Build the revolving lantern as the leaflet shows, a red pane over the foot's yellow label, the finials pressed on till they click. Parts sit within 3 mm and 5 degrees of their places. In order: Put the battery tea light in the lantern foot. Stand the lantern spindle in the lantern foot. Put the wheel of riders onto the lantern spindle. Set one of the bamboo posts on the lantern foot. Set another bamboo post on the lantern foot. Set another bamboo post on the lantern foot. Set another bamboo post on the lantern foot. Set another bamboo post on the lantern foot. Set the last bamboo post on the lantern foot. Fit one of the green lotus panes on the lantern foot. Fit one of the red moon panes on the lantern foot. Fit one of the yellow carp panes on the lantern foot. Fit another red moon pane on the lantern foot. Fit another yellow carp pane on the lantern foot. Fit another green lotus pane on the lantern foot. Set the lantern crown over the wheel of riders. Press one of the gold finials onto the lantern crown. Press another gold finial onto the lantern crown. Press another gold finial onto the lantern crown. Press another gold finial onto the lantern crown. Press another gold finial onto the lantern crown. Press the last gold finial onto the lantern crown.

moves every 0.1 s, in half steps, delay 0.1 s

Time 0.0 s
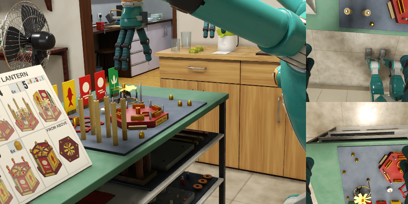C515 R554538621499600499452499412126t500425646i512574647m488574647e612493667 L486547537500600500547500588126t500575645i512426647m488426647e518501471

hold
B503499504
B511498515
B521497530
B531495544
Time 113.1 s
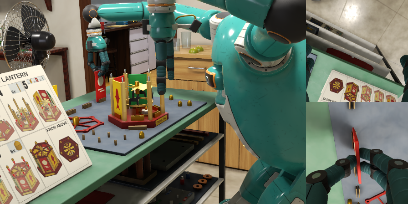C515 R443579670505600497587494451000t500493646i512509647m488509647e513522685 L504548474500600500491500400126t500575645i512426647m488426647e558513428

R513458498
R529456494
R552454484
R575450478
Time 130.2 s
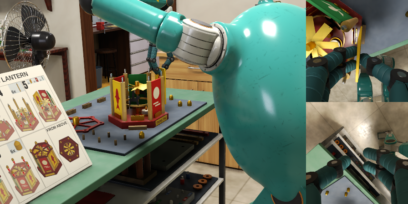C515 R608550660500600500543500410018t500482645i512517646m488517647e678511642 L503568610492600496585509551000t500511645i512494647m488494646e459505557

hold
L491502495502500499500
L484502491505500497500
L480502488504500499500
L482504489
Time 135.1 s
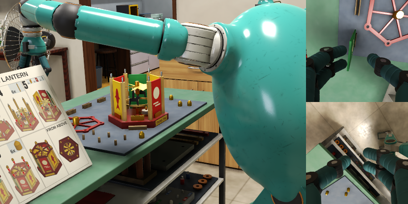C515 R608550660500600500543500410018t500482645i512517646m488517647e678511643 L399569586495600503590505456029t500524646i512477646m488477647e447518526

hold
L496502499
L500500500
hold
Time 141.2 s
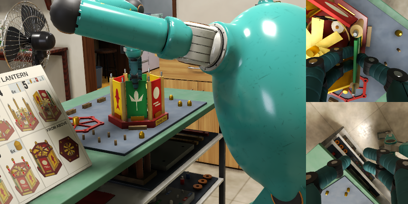C515 R608550660500600500543500410018t500482645i512517646m488517647e678511642 L483572580500600508500508400000t500507645i512490646m488491646e449512509

L501510502500488500500t500502500i500498500m500498500
Lt500503500i500497500m500497500
Li500497500
Li500498500
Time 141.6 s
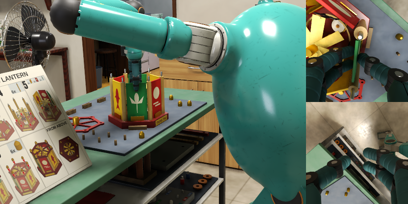C515 R608550660500600500543500410018t500482645i512517646m488517647e678511642 L483574580499600508507508401003t500509646i512489646m488488647e449513510

Lt500503500i500501500m500501500
Li500501500m500501500
Lt500506500i500498500m500498500
Lt500513500i500489500m500489500
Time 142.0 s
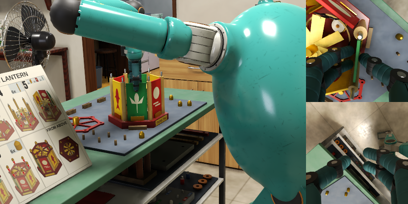C515 R608550660500600500543500410018t500482645i512517646m488517647e678511642 L483574580499600508507508401007t500512646i512488646m488488647e449513510

L500496500t500519500i500482500m500482500
L500488500t500515500
L498480499
L498472499
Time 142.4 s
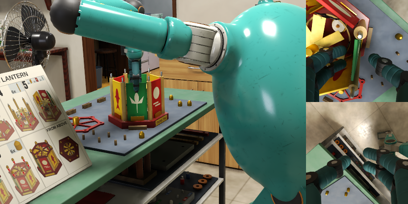C515 R608550660500600500543500410018t500482645i512517646m488517647e678511642 L483573580499600508507508401037t500528646i512474646m488474647e449513510

L498466501
L487464502500496500500
L470466502498492499500
L445470503498486501500
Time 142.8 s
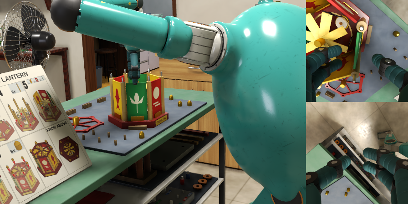C515 R608550660500600500543500410018t500482645i512517646m488517647e678511642 L482566580499600508508508401044t500531646i512470646m488470647e449511509

L422478505498484501500e505496481
L409498507498482499500e503502482
L406516510498482499500e498510491
L411538514498482499500e495514503
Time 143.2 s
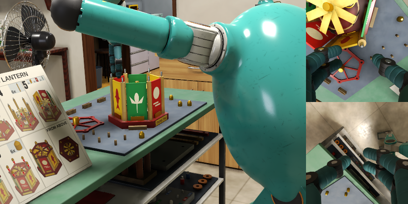C515 R608550660500600500543500410018t500482645i512517646m488517647e678511643 L466562581499600506520506402044t500531646i512470646m488470647e450511505

L418556518498480501500e492518512
L429566523498480501500e491516524
L437572526498482499500
L437576524498482499500
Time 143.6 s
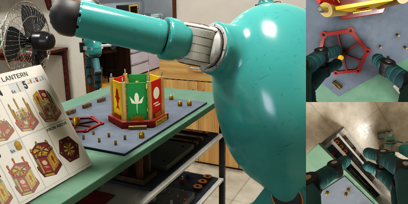C515 R608550660500600500543500410018t500482645i512517646m488517647e678511643 L448573585499600504534504406044t500531646i512470646m488470647e449514508

L438578520498482501500
L447568518499484502500
L456554515500486500500
L470536510500490500500
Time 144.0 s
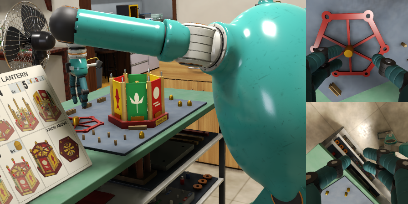C515 R608550660500600500543500410018t500482645i512517646m488517647e678511642 L435589589499600502546502411044t500531646i512470646m488470647e446520515

L481524507500494500500
hold
L498502501
L500500500
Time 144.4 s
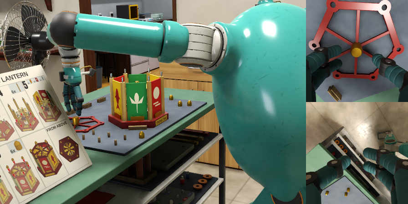C515 R608550660500600500543500410018t500482645i512517646m488517647e678511642 L430595591500600501551501414044t500531646i512470646m488470647e446523518

hold
Lt500495500i500504500m500504500
L501506498t500494500i500505500m500505500
L499512498500498500500m500505500
L498524499t500494500i500505500m500505500
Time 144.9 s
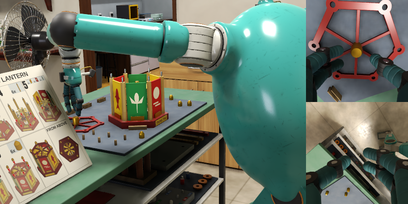C515 R608550660500600500543500410018t500482645i512517646m488517647e678511642 L430596590499600501551502414037t500527646i512473646m488473647e446523518

L500532500t500494500i500504500m500505500
L500532500t500494500i500504500m500505500
L500526500t500494500i500504500m500505500
L500514500t500494500i500504500m500505500
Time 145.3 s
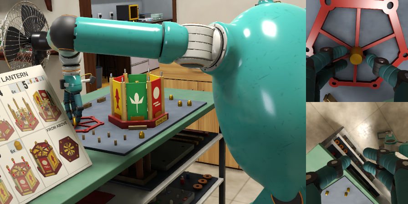C515 R608550660500600500543500410018t500482645i512517646m488517647e678511642 L430602590499600501551501414025t500520646i512478646m488479647e445525519

Lt500494500i500504500m500505500
Lt500494500i500504500m500505500
Lt500494500i500504500m500505500
Lt500499499i500504500m500500499
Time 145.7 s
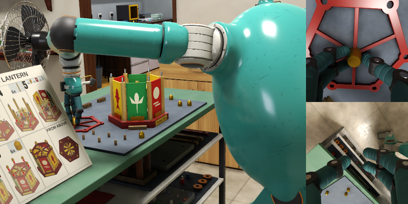C515 R608550660500600500543500410018t500482645i512517646m488517647e678511642 L430603590499600501551502414015t500515646i512482646m488483647e445526519

Lt500496498i500502499m500503499
Lt500491496i500505498m500507497
Lt500487495i500507497m500510497
Lt500490496i500506498m500508498
